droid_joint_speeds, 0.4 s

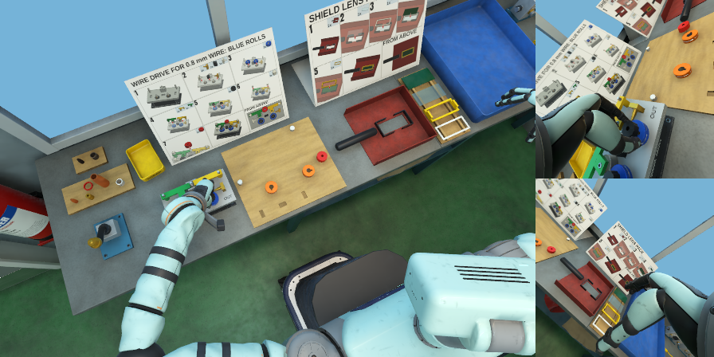R joints -17 97 77 118 147 -124 76, 320 -392 347, 0 0 -100, 100 0 0, 81, tips 13 -10 103, 18 89 104, 3 89 105. L joints 86 90 -83 111 105 -48 23, 511 293 102, -2 0 -100, -86 52 2, 17, tips 13 -19 105, 12 -60 106, 6 -37 62. Torso joints 230. Base. Camera 243 240 966, 28 -13 -95, -42 -91 0

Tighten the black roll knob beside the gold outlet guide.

[0.00, -0.01, -0.01, 0.01, -0.01, 0.01, -0.01, 0.00, 0.000, 0.000, 0.000, 0.000, 0.000, 0.000, 0.000, 0.000, 0.000, 0.32, -0.28, -0.24, 0.34, -0.83, -1.34, 3.34, 0.79, 0.000, 0.000, 0.000, 0.000, 0.000, 0.000, 0.000, 0.000, 0.000, 0.003, 0.000, 0.000, 0.000]
